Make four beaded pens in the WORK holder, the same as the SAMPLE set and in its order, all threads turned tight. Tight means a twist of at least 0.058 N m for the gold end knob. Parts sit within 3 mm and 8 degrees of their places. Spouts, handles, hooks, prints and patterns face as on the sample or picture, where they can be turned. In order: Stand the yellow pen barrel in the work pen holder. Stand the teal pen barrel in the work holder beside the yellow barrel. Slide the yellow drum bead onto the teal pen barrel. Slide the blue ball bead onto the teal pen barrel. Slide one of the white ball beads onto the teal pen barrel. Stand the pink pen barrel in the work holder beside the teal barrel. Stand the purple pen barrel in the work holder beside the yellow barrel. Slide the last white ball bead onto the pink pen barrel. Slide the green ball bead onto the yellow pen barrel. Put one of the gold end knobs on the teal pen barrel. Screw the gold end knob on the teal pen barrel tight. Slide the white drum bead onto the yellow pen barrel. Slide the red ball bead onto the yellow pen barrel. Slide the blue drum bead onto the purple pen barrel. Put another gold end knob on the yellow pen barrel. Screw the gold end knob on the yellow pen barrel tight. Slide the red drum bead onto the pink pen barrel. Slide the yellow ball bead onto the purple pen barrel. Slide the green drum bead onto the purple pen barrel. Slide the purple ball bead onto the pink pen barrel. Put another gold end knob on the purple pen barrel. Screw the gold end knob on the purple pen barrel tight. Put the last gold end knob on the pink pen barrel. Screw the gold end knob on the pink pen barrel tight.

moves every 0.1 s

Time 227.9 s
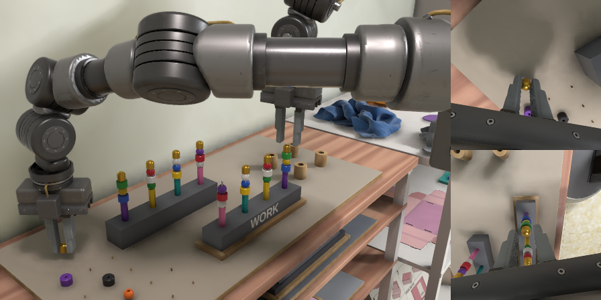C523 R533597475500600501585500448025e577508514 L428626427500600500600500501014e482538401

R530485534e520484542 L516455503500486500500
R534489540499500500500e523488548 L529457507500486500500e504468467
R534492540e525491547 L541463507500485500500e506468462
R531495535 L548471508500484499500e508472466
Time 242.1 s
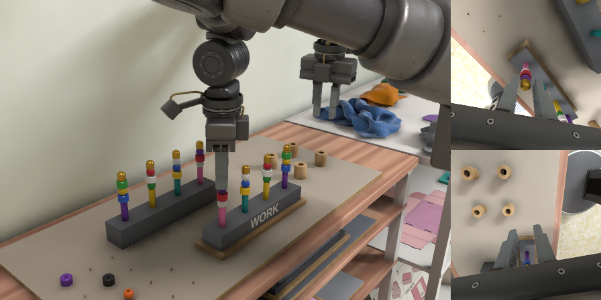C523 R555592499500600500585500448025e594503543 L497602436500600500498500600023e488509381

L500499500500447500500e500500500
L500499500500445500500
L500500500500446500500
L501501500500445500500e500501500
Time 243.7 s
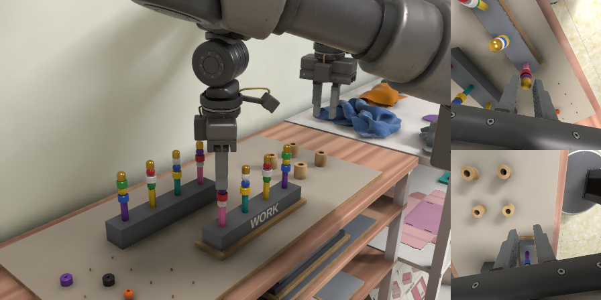C523 R555592499500600500585500448025e594503543 L497602436500600500510500400023e487511380

L501500501500446500500e500500501
L500500500500446500500
L500499500500446500500
L500500500500446500500e500500500
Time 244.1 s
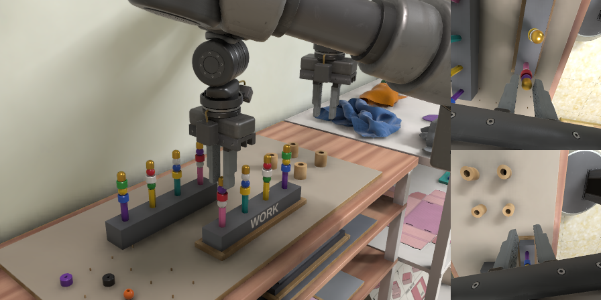C523 R555592499500600500585500448025e594503543 L497601436500600500578500438023e487512380

L500500500500446500500
L500500500500446500500
L501500500499445500500e499501501
L500500500499445500500
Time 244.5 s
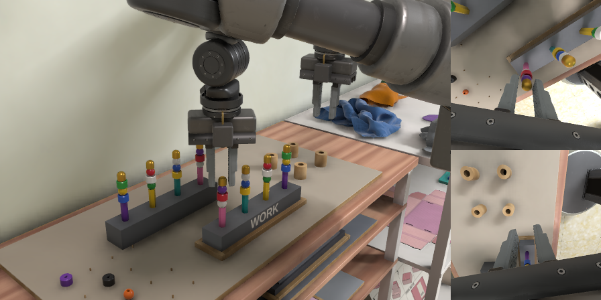C523 R555592499500600500585500448025e594503543 L497602436500600500599500514023e487512380

L500500500500446500500e500500499
L500500500500450500500
L500499500500468500500
L501500500500488500500
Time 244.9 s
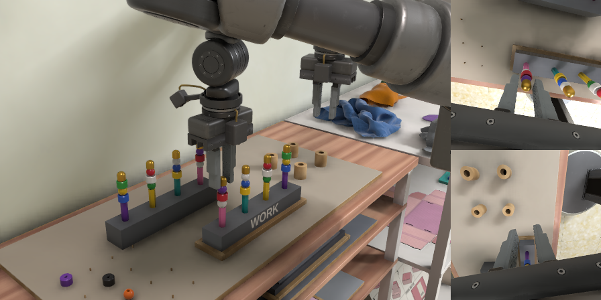C523 R555592499500600500585500448025e594503543 L497601436500600500569500573023e487512380

L501500500
hold
L500499500500501500486
L500500500500503500500
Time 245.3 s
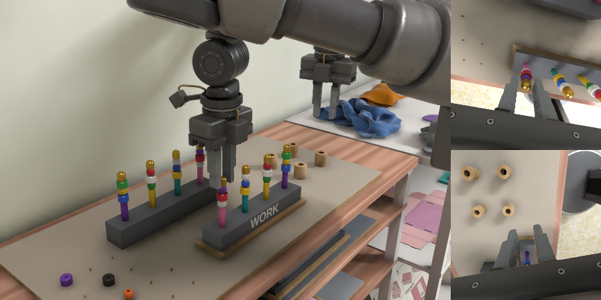C523 R555592499500600500585500448025e594503543 L497601436500600500568500573023e487512380

L500500500501507500500
L500500500501517500500e502496500
L500500500500529500500
L500500500500542500500
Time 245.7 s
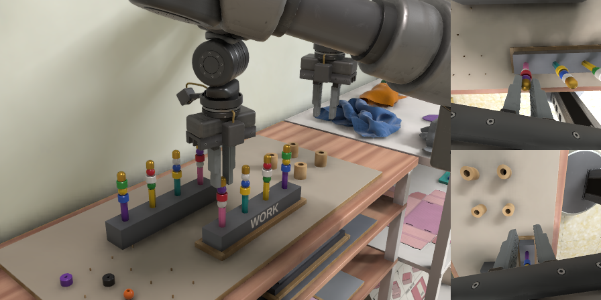C523 R555592499500600500585500448025e594503543 L497602436500600500588500547014e487511380

L500500501500550500494
L500500500500554501500
L500500500500555501500e500498501
L500500500500555500500
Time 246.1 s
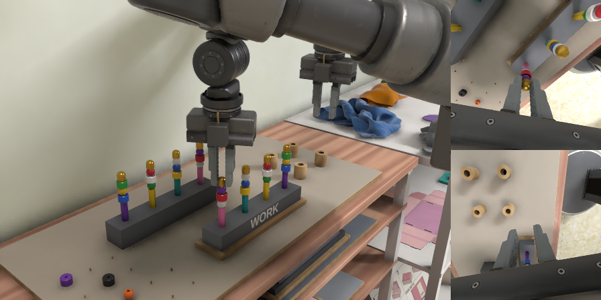C523 R555592499500600500585500448025e594503543 L497602436500600500595500470014e487511380

L500500500500555500500
L500500500500555500500e501497500
L500500500500555500500
L500500500500554501500
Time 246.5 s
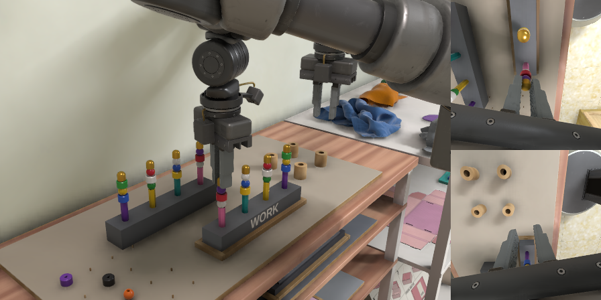C523 R555592499500600500585500448025e594503543 L497602436500600500544500410014e487511381

L500500500501555501500e501498500
L500500500500555500500
L500500501500555500500
L500500501500555500500
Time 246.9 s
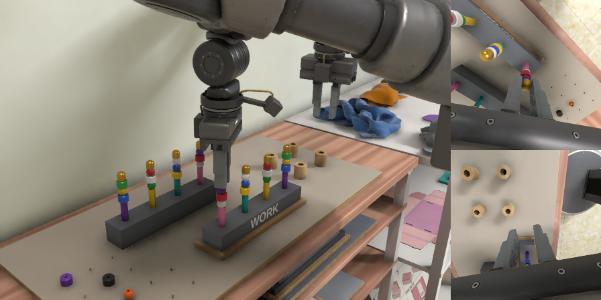C523 R555592499500600500585500448025e594503543 L498602436500600500465500406014e487510381

L500500500501555500500e501498499
L500500500501555500500
L500500500501555501500
L500500500500555500500
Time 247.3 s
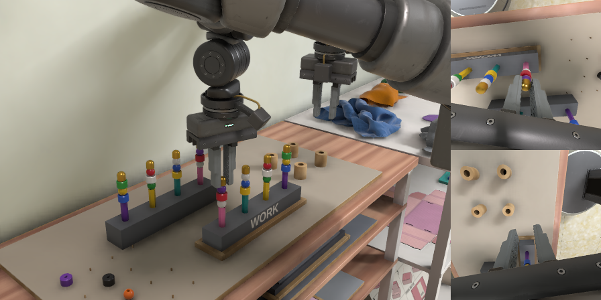C523 R555592499500600500585500448025e594503543 L498602436500600500408500462014e487510381

L500500500500555500500e501498500
L500500501500555500500
L500500500500555500500
L500500500500554500500e501497500
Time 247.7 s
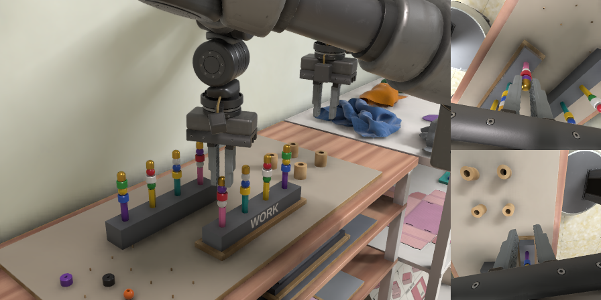C523 R555592499500600500585500448025e594503543 L497602436500600500409500541014e487510381

L500500500500554500500
L500499501500555500500
L500499501500555500500
L500500500501555500500e501497499
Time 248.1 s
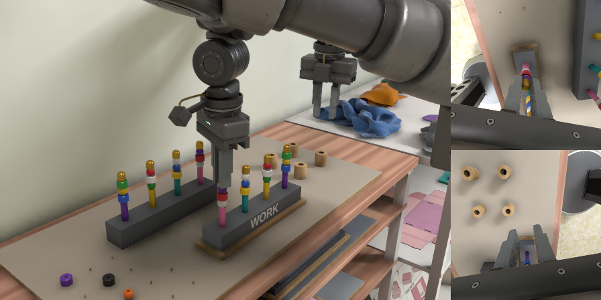C523 R555592499500600500585500448025e594503543 L497602436500600500467500594014e488509381

L500500500501552500510
L500499500500537500509
hold
L500500501500485500500
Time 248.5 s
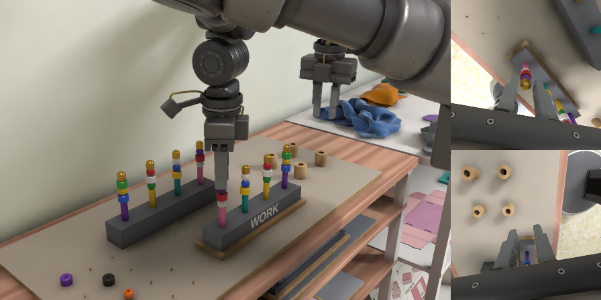C523 R555592499500600500585500448025e594503543 L497601436500600500506500600024e488508381

L500500500501459500500
L500500499500447501500e500500499
L500500500500446500500
L501500501500446500500
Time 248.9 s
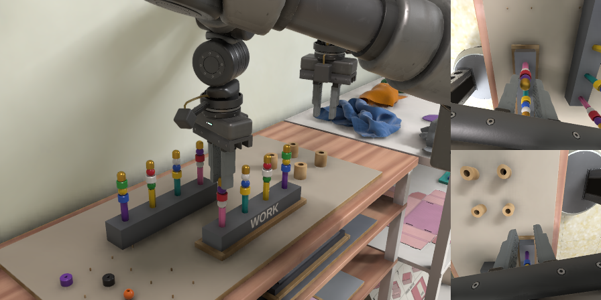C523 R555592499500600500585500448025e594503543 L497602436500600500436500577023e488509381

L501500500500445500500e500500500
L500500500500446500500
L500499500500445500500
L500500500500445500500e500500500
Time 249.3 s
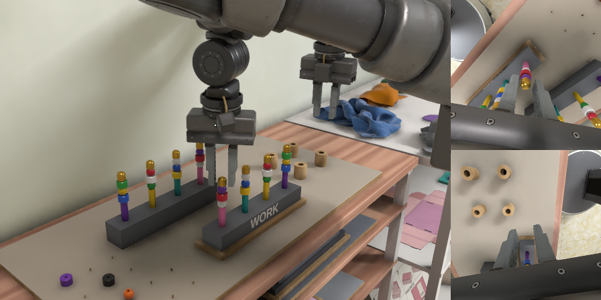C523 R555592499500600500585500448025e594503543 L497601437500600500400500506023e487510381

L500500500500446500500
L500500500500445500500
L500500500500445500500
L500500500500445500500e500500500
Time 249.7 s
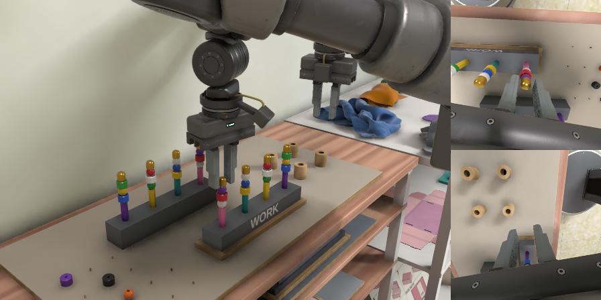C523 R555592499500600500585500448025e594503543 L497602436500600500427500432023e487511380

L500500500500445500500
L501499500500446500500
L501500500500446500500e500500500
L500500500500445500500
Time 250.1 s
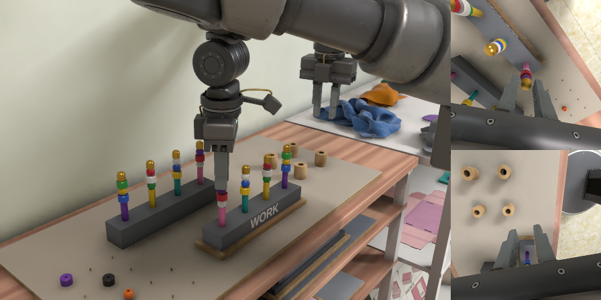C523 R555592499500600500585500448025e594503543 L497602436500600501499501400023e487511380

L500500500500445500500
L500500500500445500500e500500501
L500500500500445500500
L501499500500446500500
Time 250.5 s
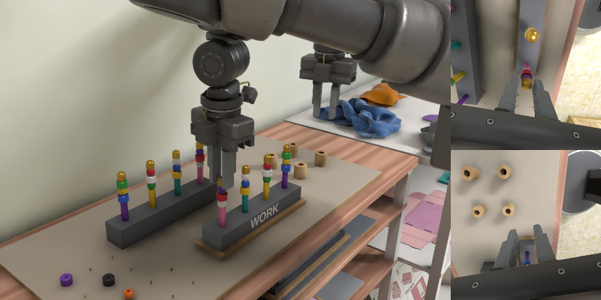C523 R555592499500600500585500448025e594503543 L497602436500600501572501431023e487511380

L501499500500446499500e501499501
L500500500500445499500
L500500500500445500500
L500500500500446500500
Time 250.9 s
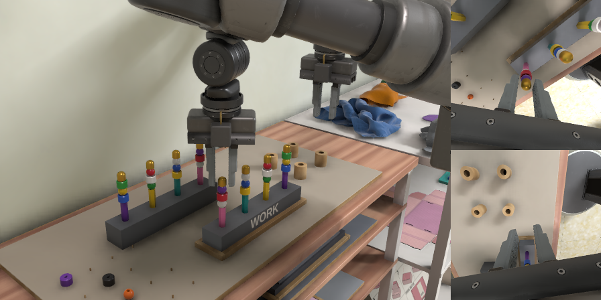C523 R555592499500600500585500448025e594503543 L497602436500600500600500504023e487511380

L500500500500445500500e500500501
L500500500500445500500
L501500500500449500500
L501500500500468500500
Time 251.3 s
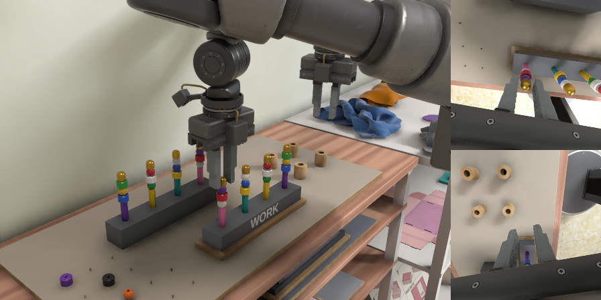C523 R555592499500600500585500448025e594503543 L498602436500600500570500572023e487512380

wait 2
L500500500500500500500
hold
L500500500500500500486
L500500500500503499500
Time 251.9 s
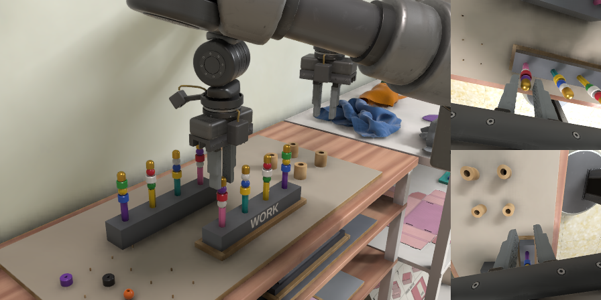C523 R555592499500600500585500448025e594503543 L497602436500600500567500574022e487512380

L500500500500507499500
L500499500500518500500e501497501
L501499500500529500500
L501499500500542500494
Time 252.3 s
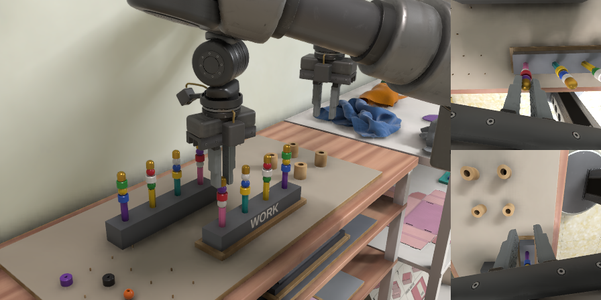C523 R555592499500600500585500448025e594503543 L497602436500600500588500548014e487512380

L500500500500550500500e501497502
L500500500500553500500
L500500500500554500500
L500499500500555500500
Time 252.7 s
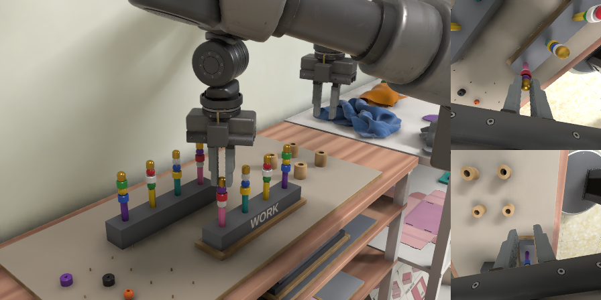C523 R555592499500600500585500448025e594503543 L497602436501600500596499471014e487511380

L500499500500556500500e501496501
L500500500500555500500
L500500500501555500500
L500500500501555500500
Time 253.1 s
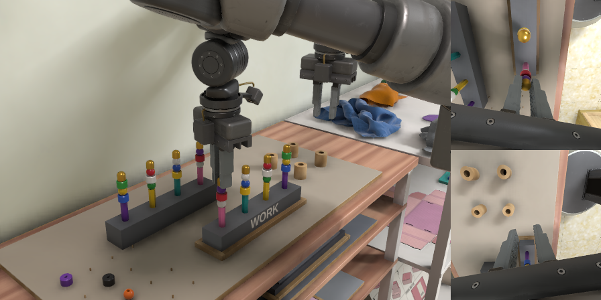C523 R555592499500600500585500448025e594503543 L497602436501600500545500411014e487511380

L500500500501555500500e501497501
L500500500500555501500
L500499501500556501500
L500499500501556500500
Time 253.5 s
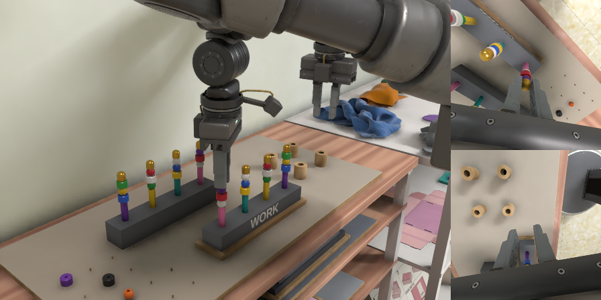C523 R555592499500600500585500448025e594503543 L498602436500600499465500406014e487510381

L500500500501555500500e501498499
L500500500501555500500
L500499500500555500500
L500499501500555500500e501497501
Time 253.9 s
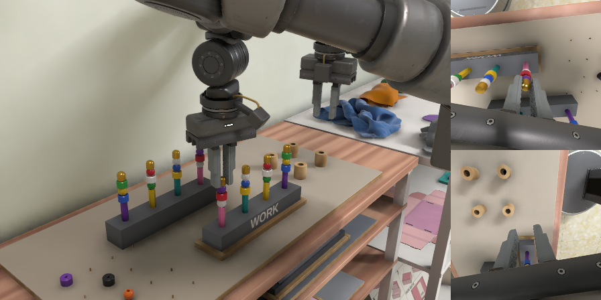C523 R555592499500600500585500448025e594503543 L497602436500600500408500461014e487510381

L500500501500553500500
L500500500501540500500
L500500500501526500500
L500500500500519500500
